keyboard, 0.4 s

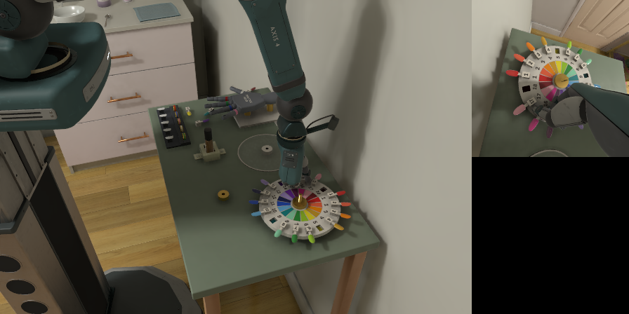R 136 677 730, 19 80 57, -26 60 -76, 0, tips 46 48 118, 21 48 122, 5 34 82. Base. Camera 1517, -1 64 77, 100 2 0

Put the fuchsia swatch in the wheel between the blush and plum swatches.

> thumb 5 -7 1 index 0 -1 -1
